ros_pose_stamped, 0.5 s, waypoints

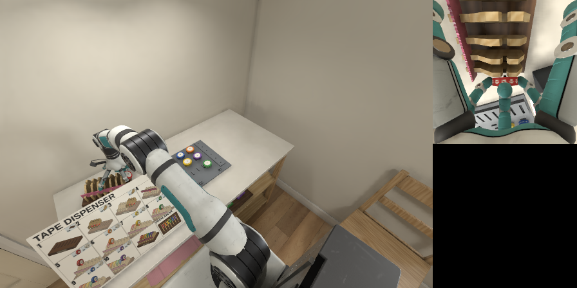R 753 107 852, 1 2 -100, 21 -98 -2, 99, tips 0 -119 127, 112 -37 129, 19 27 148, 12 -17 93, -32 -8 148. Base. Camera 5 131 1599, 54 -50 -68, -67 -74 0
pose: {position: {x: 0.7528, y: 0.1071, z: 0.8520}, orientation: {x: -0.994, y: -0.105, z: -0.007, w: 0.010}}
gripper: {position: 0.0986}
thumb: {thumb_x: 0.0000, thumb_y: -0.1185, thumb_z: 0.1270}
index: {index_x: 0.1120, index_y: -0.0366, index_z: 0.1292}
middle: {middle_x: 0.0190, middle_y: 0.0267, middle_z: 0.1478}
ring: {ring_x: 0.0121, ring_y: -0.0167, ring_z: 0.0931}
little: {little_x: -0.0321, little_y: -0.0079, little_z: 0.1477}
base: {forward: 0.0000, left: 0.0000, turn_left: 0.000}

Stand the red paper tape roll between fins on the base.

pose: {position: {x: 0.7518, y: 0.1059, z: 0.8799}, orientation: {x: -0.994, y: -0.105, z: -0.007, w: 0.009}}
gripper: {position: 0.0835}
thumb: {thumb_x: 0.0000, thumb_y: -0.1177, thumb_z: 0.1273}
index: {index_x: 0.1119, index_y: -0.0364, index_z: 0.1285}
middle: {middle_x: 0.0118, middle_y: 0.0207, middle_z: 0.1448}
ring: {ring_x: 0.0123, ring_y: -0.0165, ring_z: 0.0934}
little: {little_x: -0.0240, little_y: -0.0032, little_z: 0.1447}
base: {forward: -0.0001, left: -0.0004, turn_left: -0.001}
